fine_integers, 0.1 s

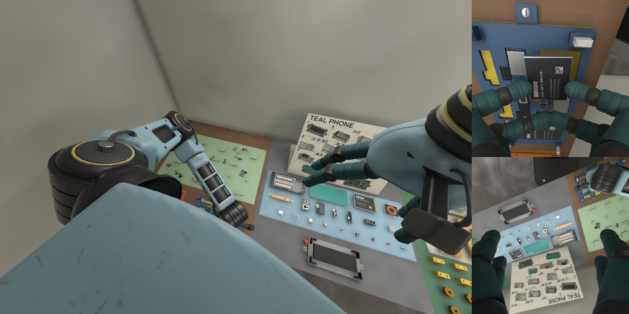R 280 -56 488, 0 0 -100, 0 100 0, 112, tips 19 -66 131, 19 66 131, -19 66 131, -19 -66 131. L 176 145 21, -6 15 -99, -92 -38 -1, 31, tips 19 21 109, 19 -25 110, -19 -5 108, -19 6 108. Base. Camera 109 42 717, 43 33 -84, 60 -80 0
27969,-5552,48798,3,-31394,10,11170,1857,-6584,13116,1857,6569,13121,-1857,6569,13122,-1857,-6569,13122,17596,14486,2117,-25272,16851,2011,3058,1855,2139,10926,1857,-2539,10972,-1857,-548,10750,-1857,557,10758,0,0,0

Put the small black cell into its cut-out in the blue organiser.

27976,-5531,48787,2,-31404,3,11170,1857,-6583,13117,1857,6567,13123,-1857,6567,13123,-1857,-6567,13123,16460,14245,1718,-24833,17436,1991,1575,1855,1349,10525,1857,-1288,10271,-1857,73,10306,-1857,-66,10313,-17,12,1
